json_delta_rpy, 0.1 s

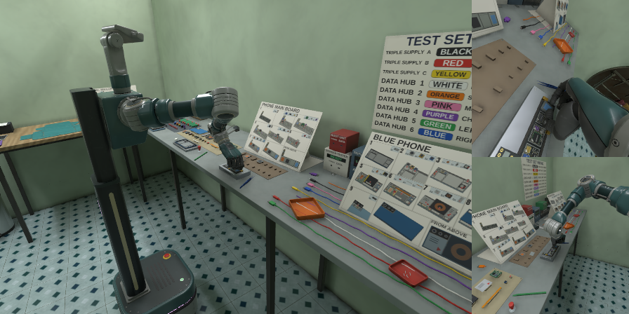R 427 -270 31, 3 -5 -100, 2 -100 5, 3, tips 18 34 106, 18 60 107, 7 44 71, -10 41 64, -21 40 58. Base. Camera -191 -1189 565, 51 76 -39, 82 -58 -5

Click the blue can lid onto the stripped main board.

{"arm": {"position": {"x": -0.3, "y": -0.1, "z": -0.3}, "grip": 0.05, "middle": {"middle_x": -0.5, "middle_y": -0.1, "middle_z": 1.4}, "little": {"little_x": -0.2, "little_y": -0.2, "little_z": 1.0}}}
